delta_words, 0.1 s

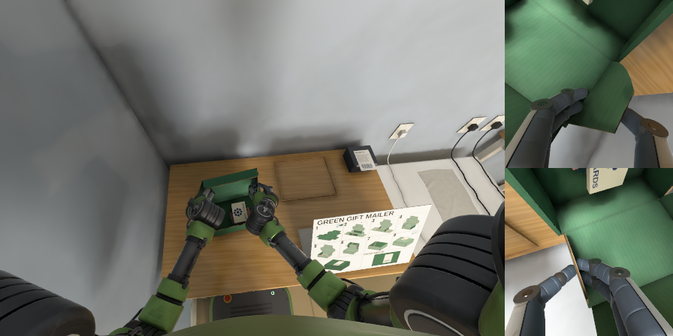R 6 850 421, -36 54 76, -93 -28 -24, 0, tips 0 -26 144, 12 -10 141, -12 -8 142. L -192 838 385, -3 60 80, -77 50 -40, 30, tips 0 33 146, 12 -11 146, -12 -16 146. Base. Camera 1023, 0 86 51, 100 0 0

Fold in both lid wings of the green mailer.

R left 1 away 1 tipaway 0t500511497i500495497m500488492 L right 10 down 2 near 4 cw 1 tipleft 1 open 2t500501500i500500500m500499500
